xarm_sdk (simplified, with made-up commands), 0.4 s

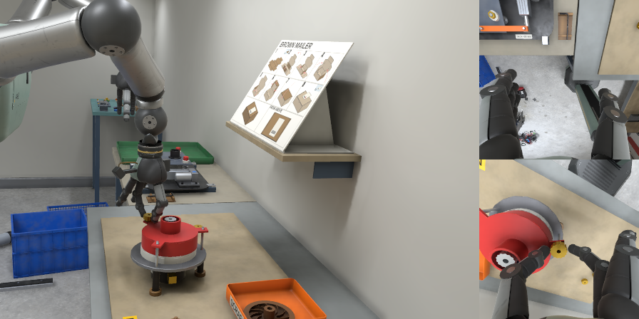R 449 -171 154, 1 0 -100, -55 84 -1, 29, tips 0 -24 145, 23 95 136, 0 22 146, -23 95 135. L 398 392 312, 0 0 -100, 0 -100 0, 126, tips 0 76 145, 23 -74 147, 0 -74 147, -23 -74 147. Base. Camera 372 -1280 572, 25 94 -23, 97 -24 8
right.set_servo_cartesian([448.7, -170.5, 154.1, -179.7, 0.4, -146.7])
right.set_gripper_position(196)
right.move_thumb(0.0, -24.4, 145.0)
right.move_index(23.0, 95.2, 135.5)
right.move_middle(0.0, 22.5, 146.5)
right.move_ring(-23.0, 95.1, 134.5)
left.set_servo_cartesian([398.3, 391.9, 312.3, 179.9, 0.1, 0.0])
left.set_gripper_position(850)
left.move_thumb(0.0, 75.8, 144.9)
left.move_index(23.0, -74.1, 146.5)
left.move_middle(0.0, -74.1, 146.5)
left.move_ring(-23.0, -74.1, 146.5)
base.move(0.0, 0.0, 0.0)

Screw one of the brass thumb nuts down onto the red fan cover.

right.set_servo_cartesian([448.3, -170.9, 153.7, -179.4, 0.1, -93.2])
right.set_gripper_position(195)
right.move_thumb(0.0, -24.1, 145.2)
right.move_index(23.0, 102.1, 129.2)
right.move_middle(0.0, 22.7, 146.4)
right.move_ring(-23.0, 101.8, 129.6)
left.set_servo_cartesian([398.3, 392.1, 312.1, 179.9, 0.0, 0.0])
base.move(0.0, 0.1, 0.0)
